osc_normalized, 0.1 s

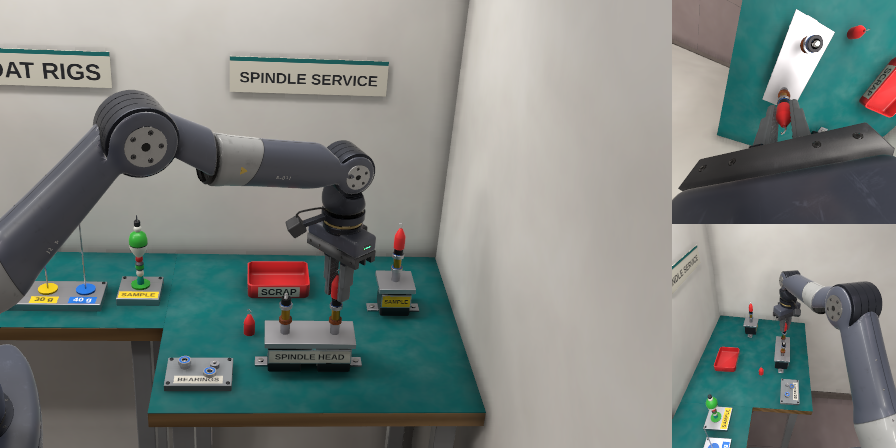R 663 54 151, -1 0 -100, -40 92 0, 19. Base. Camera 186 -1042 921, 34 81 -48, 93 -36 6

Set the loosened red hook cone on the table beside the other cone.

[0.000, 0.000, 0.007, 0.000, 0.009, 0.308, 1.00, 0.000, 0.000, 0.000]
